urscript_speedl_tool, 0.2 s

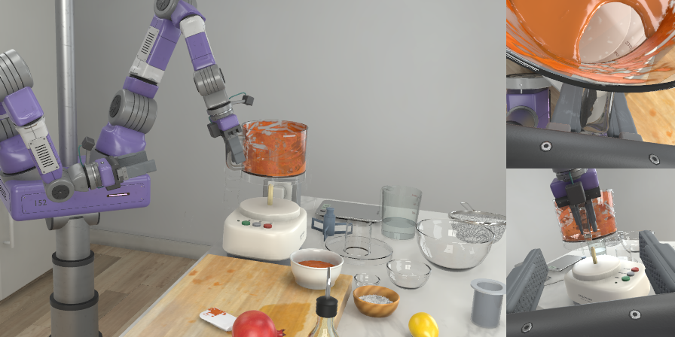R -255 414 1686, 91 -22 35, 36 0 -93, 94. L -24 420 1793, 36 93 7, 34 -6 -94, 19. Camera 696, 1 24 97, 100 -4 0

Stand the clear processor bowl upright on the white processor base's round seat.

speedl(in_tool([0.000, 0.000, 0.000, 0.00, 0.00, 0.00]), a=5) # right
rq_move(0) # right
speedl(in_tool([-0.013, -0.003, 0.019, 0.00, 0.00, 0.00]), a=5) # left
rq_move(255) # left
